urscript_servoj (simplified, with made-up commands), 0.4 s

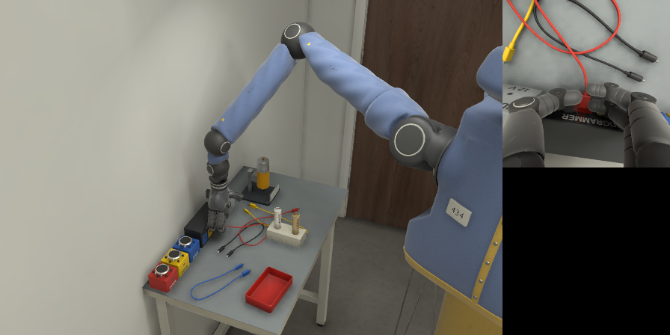R joints 29 107 -70 108 -49 3 58, 338 -822 35, 0 -1 -100, 80 60 -1, 7, tips 0 -18 159, 15 9 160, -15 14 161. Torso joints 746. Base. Camera 1133 431 1243, -50 -67 -54, -79 61 -2
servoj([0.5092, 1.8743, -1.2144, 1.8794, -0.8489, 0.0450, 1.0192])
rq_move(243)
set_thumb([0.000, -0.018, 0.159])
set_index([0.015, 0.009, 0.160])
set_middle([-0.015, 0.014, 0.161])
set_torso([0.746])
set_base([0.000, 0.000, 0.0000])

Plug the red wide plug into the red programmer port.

servoj([0.5081, 1.8688, -1.2112, 1.8627, -0.8499, 0.0500, 1.0104])
rq_move(255)
set_thumb([0.000, -0.008, 0.153])
set_index([0.015, 0.002, 0.156])
set_middle([-0.015, 0.003, 0.155])
set_base([0.000, 0.000, -0.0005])
